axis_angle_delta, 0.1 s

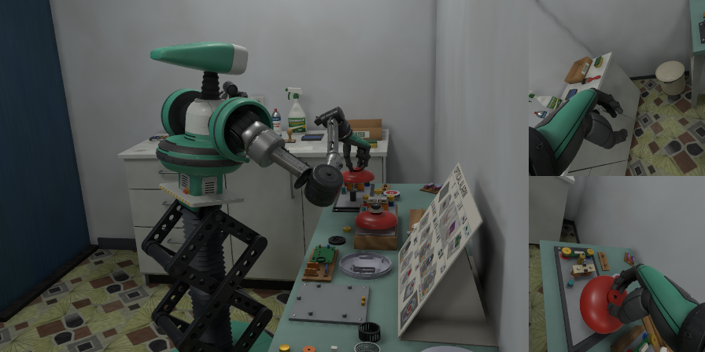R 476 -219 134, 1 0 -100, 100 0 1, 24, tips 15 28 124, 24 67 125, 6 68 125, -10 42 56, -22 42 51. L 431 365 192, 0 0 -100, -100 9 0, 30, tips 15 -24 125, 24 -69 126, 6 -69 125, -10 -41 66, -21 -39 59. Base. Camera -722 -1625 648, 49 83 -28, 85 -52 -7

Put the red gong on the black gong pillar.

right position: -1.0 0.8 -2.9; rotation: 0.10 0.90 -0.43 0.4; gripper: 0.9; thumb: 0.2 1.7 -0.6; index: -0.1 -0.8 -0.2; middle: 0.0 -0.9 -0.3; ring: 0.0 0.0 0.0; little: 0.1 -0.1 0.1
left position: 0.0 0.0 0.0; thumb: 0.0 0.0 0.0; index: 0.0 0.0 0.0; middle: 0.0 0.0 0.0; ring: 0.0 0.0 0.0; little: 0.0 0.0 -0.1
base: 0.0 0.0 0.0
